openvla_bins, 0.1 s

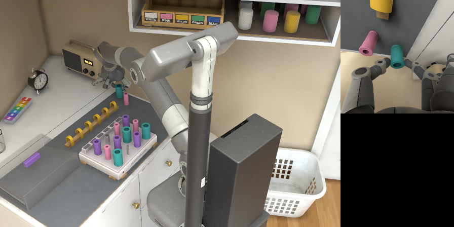R -261 -138 1954, 9 47 88, -93 -28 25, 34, tips 0 -29 176, 30 124 157, 0 28 178, -30 120 161. Base. Camera 1986, 1 -78 -62

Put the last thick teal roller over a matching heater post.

127 123 122 128 128 128 28 128 130 127 128 127 129 128 125 127 128 125 131 128 128 128
